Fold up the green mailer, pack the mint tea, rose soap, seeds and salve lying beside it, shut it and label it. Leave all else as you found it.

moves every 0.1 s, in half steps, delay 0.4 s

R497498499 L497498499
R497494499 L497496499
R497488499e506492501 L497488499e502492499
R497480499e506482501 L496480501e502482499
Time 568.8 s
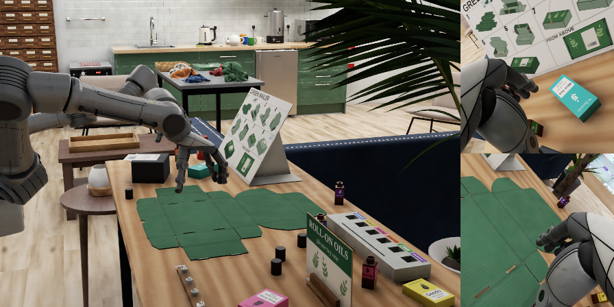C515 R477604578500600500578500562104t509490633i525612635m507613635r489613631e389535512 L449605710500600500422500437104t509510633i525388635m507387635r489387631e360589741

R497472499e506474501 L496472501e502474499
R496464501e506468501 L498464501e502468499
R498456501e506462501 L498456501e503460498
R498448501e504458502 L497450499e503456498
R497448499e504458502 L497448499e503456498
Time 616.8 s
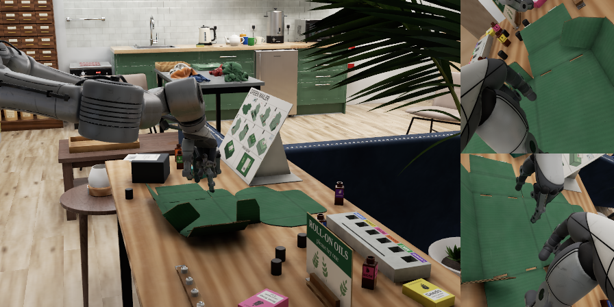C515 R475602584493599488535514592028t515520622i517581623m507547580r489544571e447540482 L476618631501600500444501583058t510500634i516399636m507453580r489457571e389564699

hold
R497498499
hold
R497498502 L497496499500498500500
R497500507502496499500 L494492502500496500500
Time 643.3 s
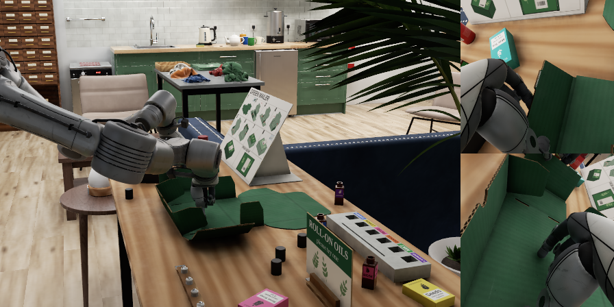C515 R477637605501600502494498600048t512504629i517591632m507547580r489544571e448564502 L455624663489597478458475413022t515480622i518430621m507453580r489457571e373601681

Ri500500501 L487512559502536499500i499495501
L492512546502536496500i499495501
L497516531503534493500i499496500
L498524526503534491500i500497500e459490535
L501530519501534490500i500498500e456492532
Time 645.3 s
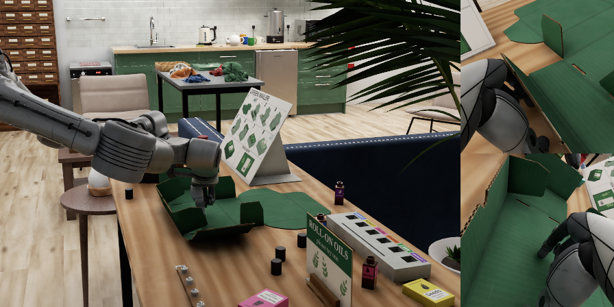C515 R477637605501600502494499600048t511505630i516590632m507547580r489544571e448563502 L458637663491592462401488494028t515480622i516419623m507453580r489457571e352596701

Ri500504501 L512470463517510508500
Ri500504501 L510474464518512509500i500498501
Ri500504501 L505462479522514512500i500497501
Ri500504501 L503446493526518514500
L502428503527520511500i500499501
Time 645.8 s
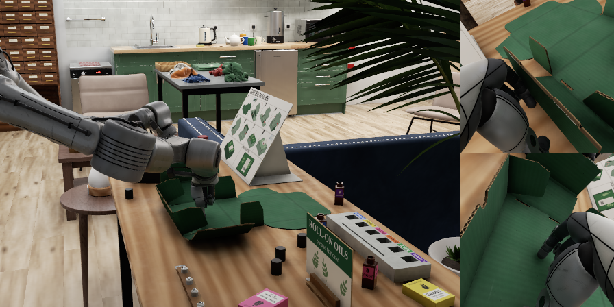C515 R477637605501600501494499600048t511504630i516590632m507547580r489544571e448563502 L460627658489595471401488497027t515480622i517421623m507453580r489457571e359593701

L502418506524522508500
Rt500502500 L507414496519524507500
L515418487515526504500
L526444485510530501500
L531474489505534497500i500500499
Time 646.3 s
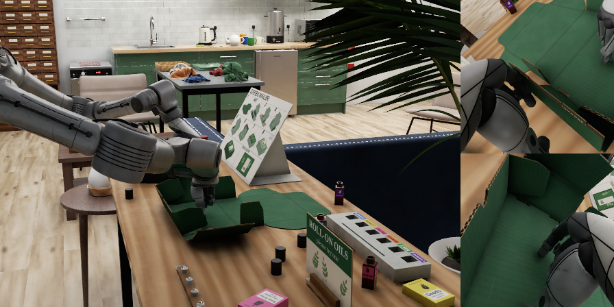C515 R477637605501600501494499600047t512506629i516591632m507547580r489544571e448563502 L461611657479598495403480509028t515480622i516418624m507453580r489457571e372580703

L533494492502534496500i500501499
L533504495502534496500
Ri499502501 L533508495501536494500
L533510495501536494500
L533510495503536493500
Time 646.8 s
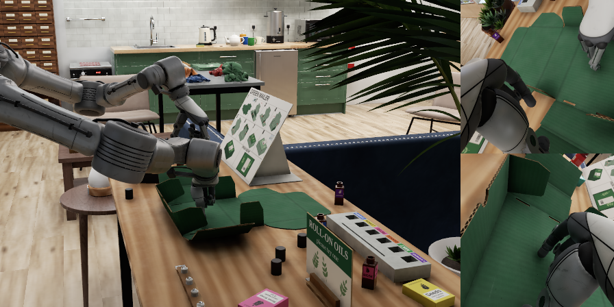C515 R477637605501600501494499600047t512506629i516592632m507547580r489544571e448563502 L467599654480598509409478535028t515480622i516418624m507453580r489457571e382570702

L532510493500536493500
Rt500503500 L532508493500534493500
L533508495501534494500
L533510495501536494500
L533510495501536494500
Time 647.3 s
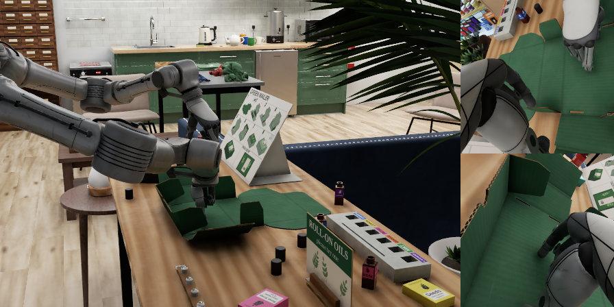C515 R477637605501600501494499600047t512506629i516591632m507547580r489544571e448563502 L476601652490598516426482564028t515480622i516419623m507453580r489457571e388567699

L533512495501536494500
L531518496501534494500
L529536497501532494500
Ri499501501 L525552498501528494500
L516566499502516496500
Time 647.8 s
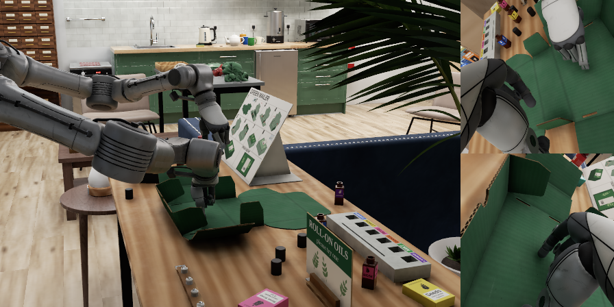C515 R477637605501600501494499600047t512506629i516592632m507547580r489544571e448563502 L486604650501598519451484586028t515480622i516419623m507453580r489457571e395564693

L504568499
L500544500
hold
L499504503
hold
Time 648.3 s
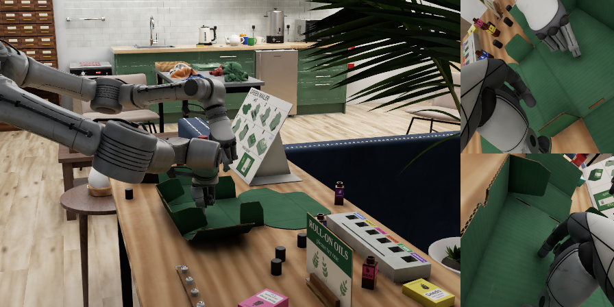C515 R477637605501600501494499600047t512506629i516592632m507547580r489544571e448563502 L491618650508598519468484594028t515480622i516419623m507453580r489457571e398568686

hold
hold
L502514499t500497500i500503500
L503528498t501494500i501507500
Ri500500501 L504534499t501491500i501510500
Ri500500502 L503532501500502500500t502491500i501505500
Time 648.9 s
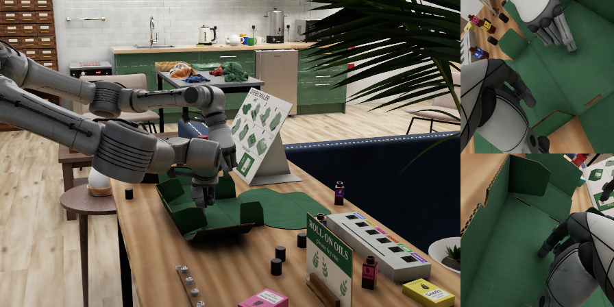C515 R477637605501600501494499600047t512506629i516592632m507547580r489544571e448563502 L491620650509598519468484593028t515480622i516419623m507453580r489457571e398569686

L503530501t501496500i501505500
Rt501503500 L502528499t500501500i500501500
L502520499t500496499i501507498m500500499r500500499
Lt500499500i500501500m500500501r500501500
Lt500497499i500503499m500499500r500500499
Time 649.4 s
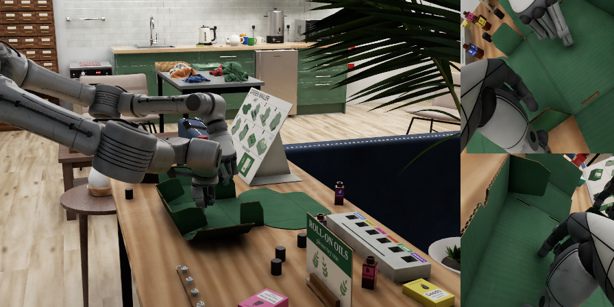C515 R477637605501600501494499600047t512506630i516591632m507547580r489544571e448563502 L491627649508598519469484594014t516470622i518427624m507453580r489457571e398572683

Ri500500501 Lt500500501i499499501m500500501r500500501
Rt501504500
hold
Lt500498500i500503500
Ri499500500 Lt501495500i501505500
